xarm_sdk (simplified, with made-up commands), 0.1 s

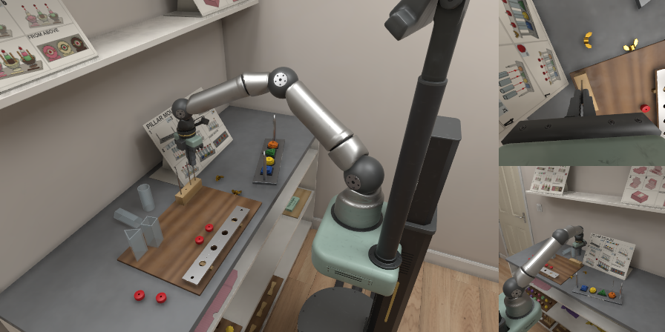R 670 14 957, 0 0 -100, -97 26 0, 4. Camera -29 874 1671, 38 -73 -57, -90 -43 -5
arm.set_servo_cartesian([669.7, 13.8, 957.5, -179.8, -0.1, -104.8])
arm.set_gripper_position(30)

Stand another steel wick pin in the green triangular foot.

arm.set_servo_cartesian([669.7, 13.8, 966.5, -179.8, -0.1, -104.8])
arm.set_gripper_position(0)
